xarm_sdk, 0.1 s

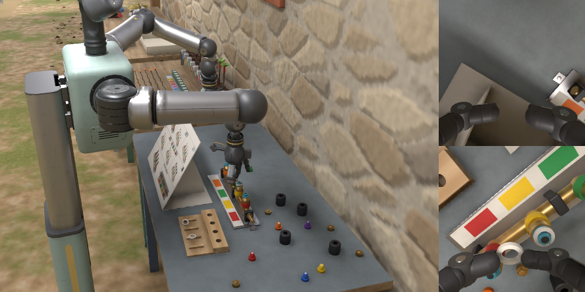R 482 -50 126, 1 1 -100, 64 77 1, 17, tips 0 -19 129, 23 91 139, 0 15 131, -23 87 141. L 521 339 200, 0 0 -100, 42 -91 0, 21, tips 0 21 129, 23 -102 130, 0 -18 131, -23 -102 130. Base. Camera -68 -1409 1006, 30 84 -45, 94 -34 0
right.set_servo_cartesian([482.3, -49.7, 125.9, 179.2, 0.2, 140.5])
right.set_gripper_position(114)
right.move_thumb(0.0, -19.3, 129.1)
right.move_index(23.0, 91.0, 138.7)
right.move_middle(0.0, 15.3, 130.6)
right.move_ring(-23.0, 86.5, 141.3)
left.set_servo_cartesian([520.5, 339.3, 200.0, -180.0, -0.2, 24.6])
left.set_gripper_position(143)
left.move_thumb(0.0, 20.6, 129.3)
left.move_index(23.0, -102.1, 129.6)
left.move_middle(0.0, -18.3, 130.9)
left.move_ring(-23.0, -102.1, 129.6)
base.move(0.0, 0.0, 0.0)

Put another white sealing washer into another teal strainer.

right.set_servo_cartesian([498.0, 0.0, 123.9, 178.8, 0.0, 133.7])
right.set_gripper_position(14)
right.move_thumb(0.0, -15.8, 127.5)
right.move_index(23.0, 91.7, 138.4)
right.move_middle(0.0, 10.6, 128.5)
right.move_ring(-23.0, 86.8, 141.2)
left.set_servo_cartesian([520.6, 339.5, 199.6, -180.0, -0.2, 24.6])
left.set_gripper_position(144)
left.move_thumb(0.0, 20.8, 129.4)
left.move_index(23.0, -101.7, 130.0)
left.move_middle(0.0, -18.4, 130.9)
left.move_ring(-23.0, -101.7, 130.0)
